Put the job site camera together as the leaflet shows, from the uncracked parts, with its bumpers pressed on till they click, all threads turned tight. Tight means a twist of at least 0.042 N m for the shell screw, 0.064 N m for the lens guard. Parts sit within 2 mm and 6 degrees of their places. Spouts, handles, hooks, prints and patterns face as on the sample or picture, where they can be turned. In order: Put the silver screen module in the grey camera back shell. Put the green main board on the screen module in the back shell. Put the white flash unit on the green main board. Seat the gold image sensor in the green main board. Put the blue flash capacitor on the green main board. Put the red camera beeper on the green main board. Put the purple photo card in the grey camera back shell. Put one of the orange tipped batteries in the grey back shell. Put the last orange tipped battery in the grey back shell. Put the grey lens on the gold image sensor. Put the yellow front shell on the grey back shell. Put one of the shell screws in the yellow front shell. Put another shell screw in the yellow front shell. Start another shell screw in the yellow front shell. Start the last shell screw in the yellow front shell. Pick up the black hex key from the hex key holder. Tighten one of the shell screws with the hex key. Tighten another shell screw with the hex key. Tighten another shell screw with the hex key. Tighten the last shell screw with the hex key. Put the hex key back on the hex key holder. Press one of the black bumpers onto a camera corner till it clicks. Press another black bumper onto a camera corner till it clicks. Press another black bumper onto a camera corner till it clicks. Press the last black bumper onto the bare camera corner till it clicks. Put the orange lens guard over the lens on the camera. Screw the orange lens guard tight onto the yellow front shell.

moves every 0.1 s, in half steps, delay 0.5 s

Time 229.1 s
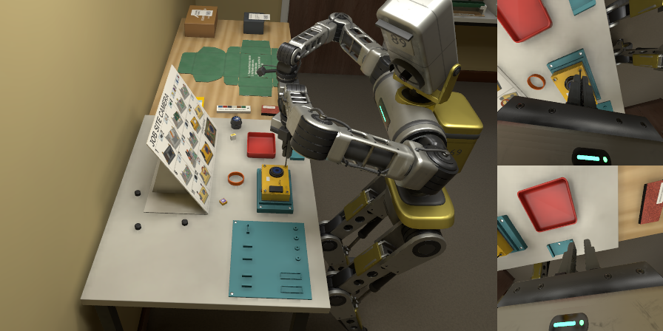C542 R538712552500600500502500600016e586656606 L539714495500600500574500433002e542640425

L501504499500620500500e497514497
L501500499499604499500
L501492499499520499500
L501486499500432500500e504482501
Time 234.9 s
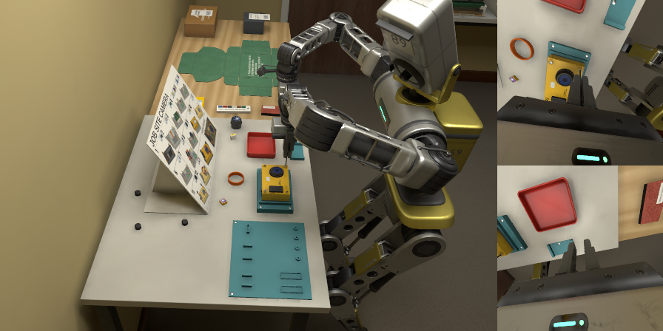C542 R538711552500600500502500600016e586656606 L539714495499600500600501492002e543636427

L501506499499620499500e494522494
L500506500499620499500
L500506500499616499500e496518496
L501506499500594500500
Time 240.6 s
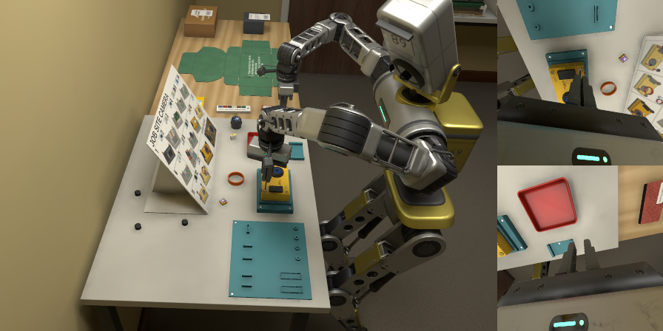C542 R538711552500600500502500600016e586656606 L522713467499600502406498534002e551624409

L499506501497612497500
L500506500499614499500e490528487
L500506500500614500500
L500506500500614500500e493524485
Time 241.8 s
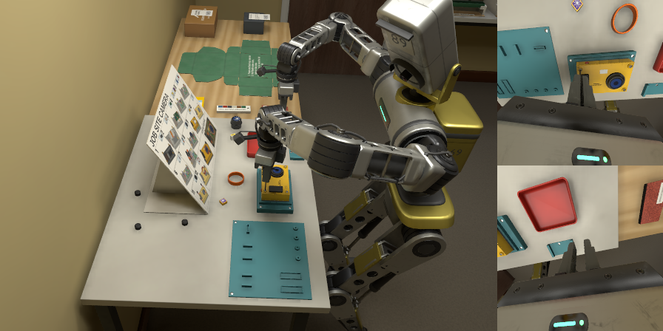C542 R538711552500600500502500600016e586656606 L522713467500600500531500595002e547635404

L500506500501614499500e497518492
L500506500501614499500
L500506500500614500500e497516494
L500506500500614500500
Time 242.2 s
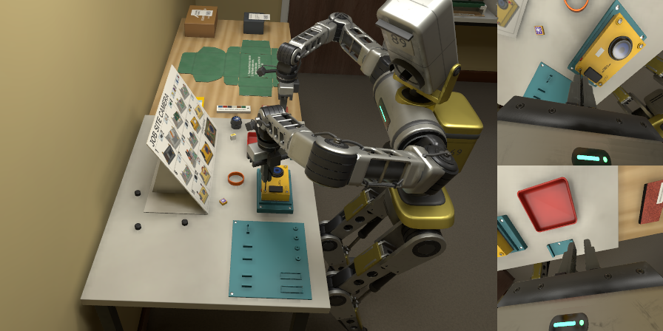C542 R538712552500600500502500600016e586656606 L522713467500600500596500529002e547639402

L500506500500614500500e497514497
L500506500500614500500
L500506500500614500500
L500506500500614500500e499512496
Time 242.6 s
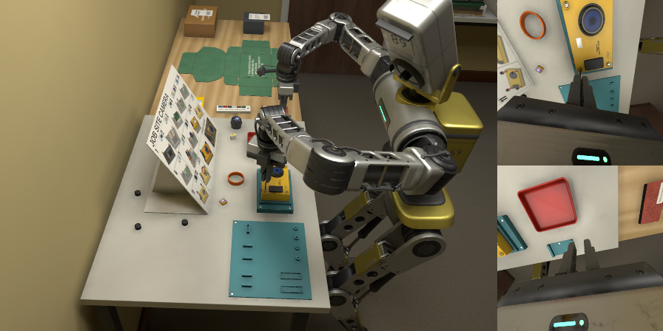C542 R538711552500600500502500600016e586656606 L522713467500600500585500448002e546642401

L500504500500614500500
L500500500500598500500
L500492500500518500500e501496499
L501486499500430500500e504482501
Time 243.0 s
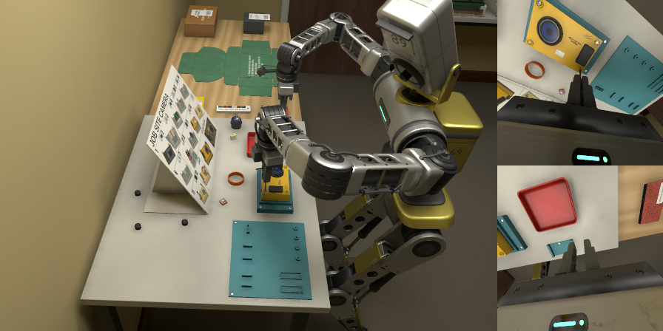C542 R538711552500600500502500600016e586656606 L522713467499600500517500401002e545645400

L501488499500390500500e504478504
L500496500501384499500e503486503
L499498499501382499500
L500500500499380499500e501486504
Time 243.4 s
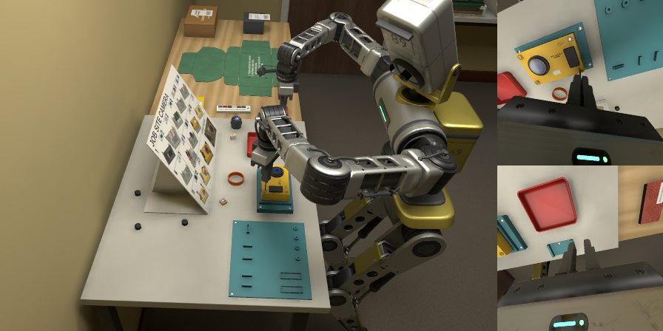C542 R538712552500600500502500600016e586656606 L522713467499600500441500419002e545648399

L500500500499380499500
L500500500500382500500e503484506
L500500500500382500500
L500500500500382500500e504480507
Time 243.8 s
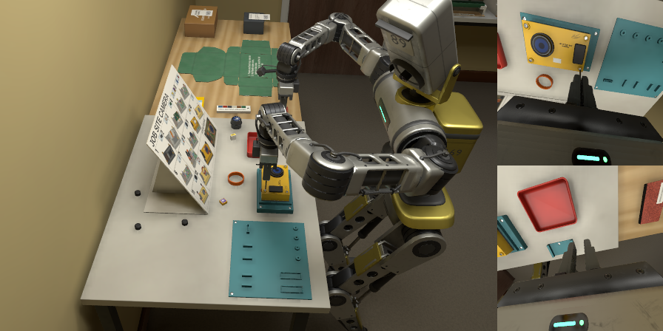C542 R538712552500600500502500600016e586656606 L522711467500600500504500400002e546644400

L501500501500380500500
L501500501500380500500e504480507
L500500500500382500500
L500500500500382500500e506478508
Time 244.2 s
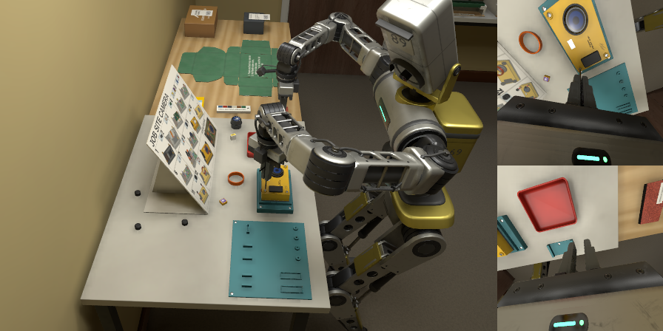C542 R538712552500600500502500600016e586656606 L522711467500600500581500441002e546641400

L500500500501382499500
L501500501501382499500e507476510
L500500500500380500500
L500498500500380500500e509474514
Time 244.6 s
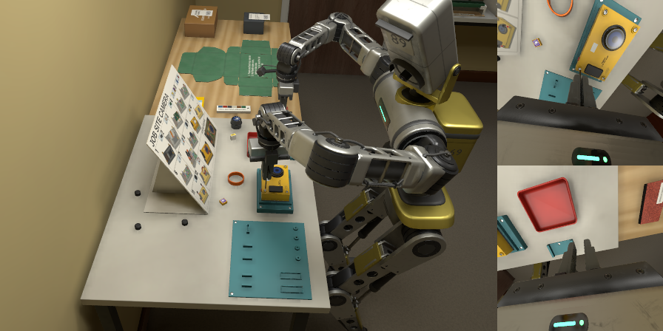C542 R538712552500600500502500600016e586656606 L522711467500600500599500515002e547637402

L500500500500382500500
L500500500500382500500e509474517
L499502501500382500500
L499504501500382500500
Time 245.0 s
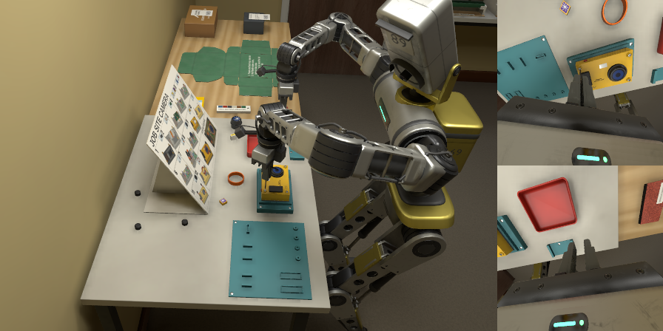C542 R538712552500600500502500600016e586656606 L522711467500600500541500591002e548633404

L500506500501380499500e504490510
L500504500500388500500
L500502500500430500500
hold
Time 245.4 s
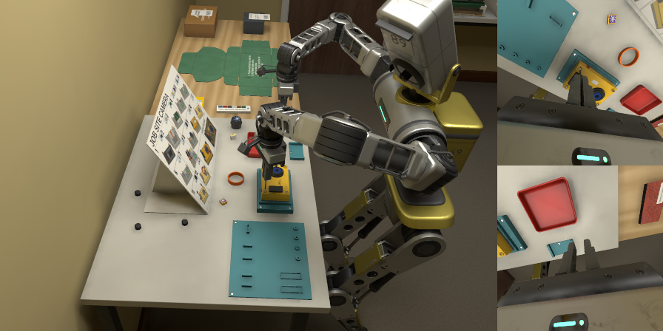C542 R538712552500600500502500600016e586656606 L522711467500600500454500589002e550627407

hold
hold
L500506500
L500512500
